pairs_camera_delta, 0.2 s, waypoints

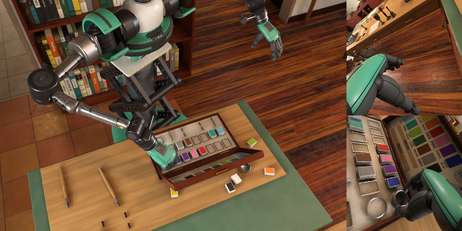R -25 179 1167, -2 59 81, 93 31 -21, 18, tips 15 23 124, 15 68 125, 6 45 62, -10 43 56, -22 42 51. L 407 -286 1397, 1 62 79, -73 -54 43, 96, tips 15 12 123, 21 -106 124, 4 -106 125, -13 -107 122, -28 -104 102. Base. Camera 1075, 0 -61 -79

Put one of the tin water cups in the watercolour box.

R: position x=-1 y=+3 z=+3 grip=-15 thumb thumb_x=+1 thumb_y=+15 thumb_z=-3 index index_x=+2 index_y=-14 index_z=-4 middle middle_x=+0 middle_y=+0 middle_z=+0 ring ring_x=+0 ring_y=+0 ring_z=+0 little little_x=+0 little_y=+0 little_z=+0 | L: position x=+0 y=+0 z=+0
